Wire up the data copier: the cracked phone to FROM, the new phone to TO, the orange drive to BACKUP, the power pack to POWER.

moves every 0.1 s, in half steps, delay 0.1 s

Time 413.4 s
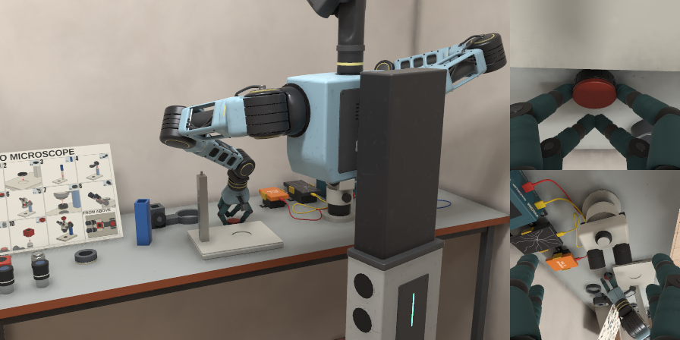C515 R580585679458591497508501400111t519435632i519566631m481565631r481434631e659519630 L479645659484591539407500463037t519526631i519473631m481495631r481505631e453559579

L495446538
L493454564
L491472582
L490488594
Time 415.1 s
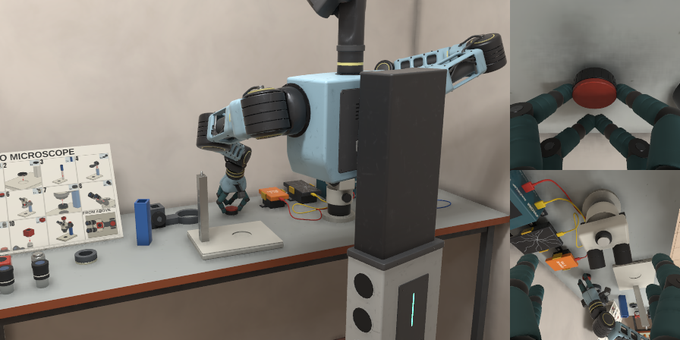C515 R581585679458591497508501400111t519435632i519566631m481565631r481434631e659519630 L476646686484591539407500463037t519526631i519473631m481495631r481505631e473566595

L498508496
L500508496
L500508496
L500510496
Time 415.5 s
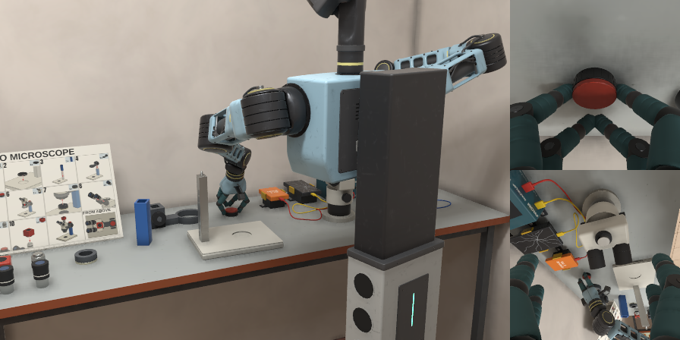C515 R581585679458591497508501400111t519435632i519566631m481565631r481434631e659519630 L476647686484591539407500463037t519526631i519473631m481495631r481505631e474567595

L498498498
L498496498
hold
hold
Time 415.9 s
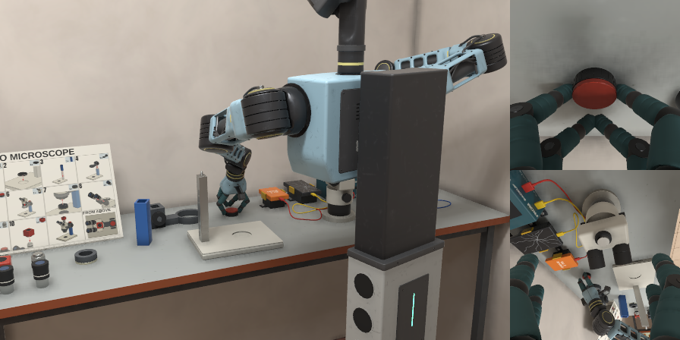C515 R580585679458591497508501400111t519435632i519566631m481565631r481434631e659519630 L476647686484591539407500463037t519526631i519473631m481495631r481505631e474567595

hold
hold
R504494496500502500500 Lt500493498i500512497m500510495r500490495
R510492499500504500500 Lt500498500i500503500m500502499r500498499
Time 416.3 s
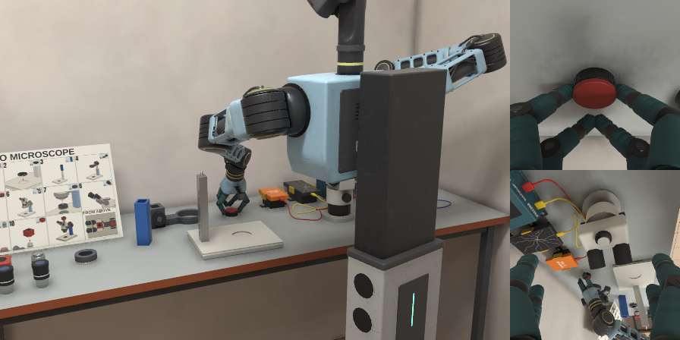C515 R581585679458591497508501400111t519435632i519566631m481565631r481434631e659519630 L476647686484591539407500463037t519526631i519473631m481494631r481506631e474567595

R516488499500506500500 Lt500501500i500498500m500498500r500502500
R520484498500508500500 Lt500503500i500496500m500496500r500504500
R524482498500508500500 Lt500507500i500494500m500491500r500508500
R524482498500508500500 L500496496t500520500i500482500m500469500r500531500
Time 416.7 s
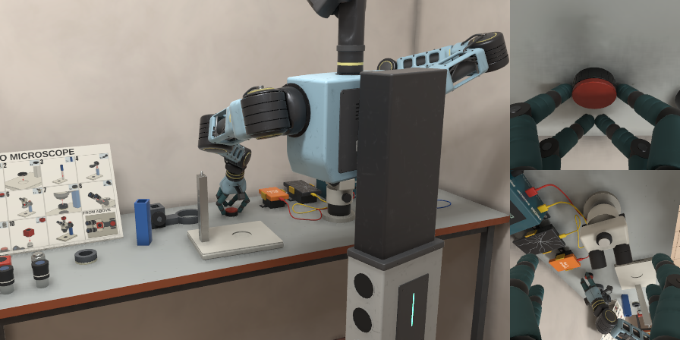C515 R584583679457590499503500400111t519435632i519566631m481565631r481434631e660518626 L476647686484591539407500463048t519532631i519467631m481488631r481512631e474567595

R526482500500508500500 L500484496i500483500m500467500r500533500
R524482500500508500500 L500466496t500509500i500490500
R524480500500508500500 L500438496500502500500t500499500i500499499
R524480500500508500500 L501412492500504500500
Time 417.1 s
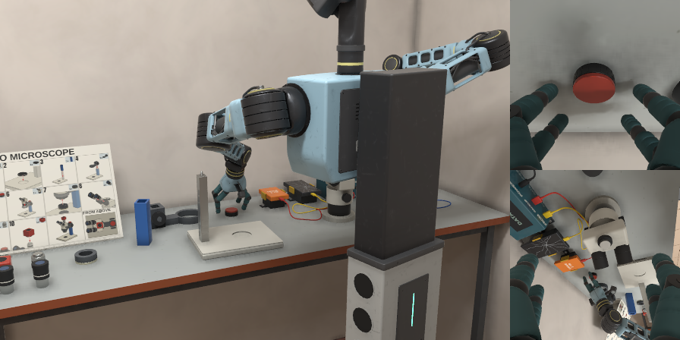C515 R588580680457590501499500400111t519435632i519566631m481565631r481434631e661517622 L476641686484591539407500463072t519544631i519456631m481459631r481541631e472564594

R526482500500510498500 L502398480500512500500i500502500
R526482498500510498500 L507396462500518500500e433436464
R524482498500510500500 L511404443500524500500e426436452
R524480498500508500500 L514414425500526500500e426440444
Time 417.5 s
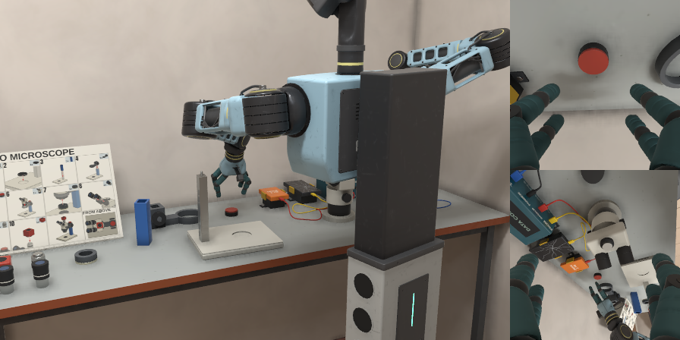C515 R592577680458591503493500400111t519435632i519566631m481565631r481434631e661516618 L478625680488590541404500473070t519543631i519457631m481457631r481542631e461554589

R524480500500508500500e507510485 L517424413498526500500e429448436
R526480500500508500500e509514487 L519428409498528498500e437454431
R526482500500508500500e511520487 L522432407498528498500e444458429
R526484500500508500500e509516487 L522432407498528498500e450460428
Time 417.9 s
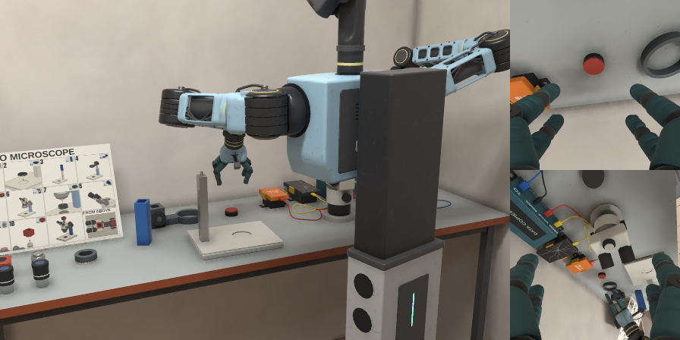C515 R597574681457590505489500401111t519435632i519566631m481565631r481434631e662518615 L481613666494590543401500488070t519543631i519457631m481457631r481542631e450546578

R524482500500510498500e507516487 L522432405498526500500e456462428
R524482500500510498500e507514489 L519434409498526500500e462464429
R520484500 L516442421500522500500
R514488499500504500500 L513456437498518500500
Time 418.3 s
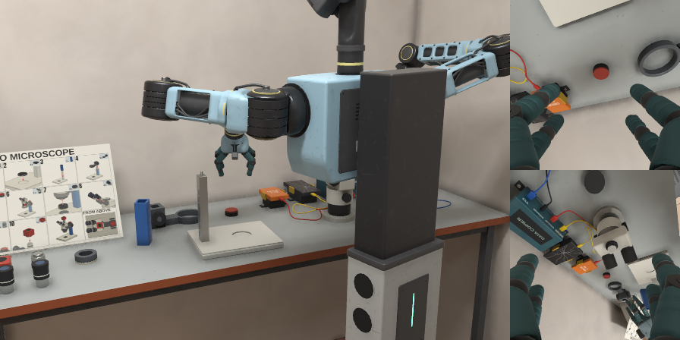C515 R600572681458591507484500401111t519435632i519566631m481565631r481434631e664520612 L484602652500590543400499501070t519543631i519457631m481457631r481542631e443540567

R508494499 L507474458498512500500
R504496498500502500500 L504486478
hold
hold
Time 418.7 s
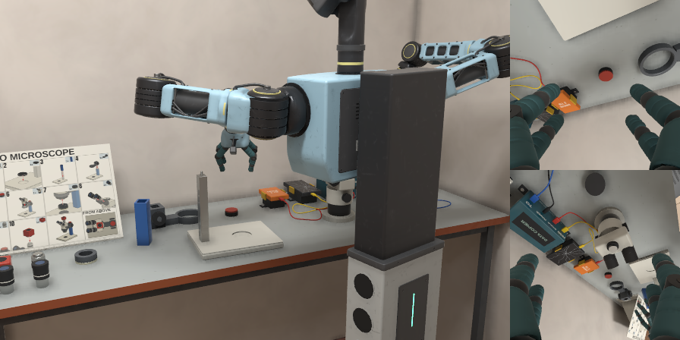C515 R601571682458591507483500401111t519435632i519566631m481565631r481434631e664520612 L485600649502591542400499505070t519543631i519457631m481457631r481542631e442539563

hold
hold
L500500498
hold
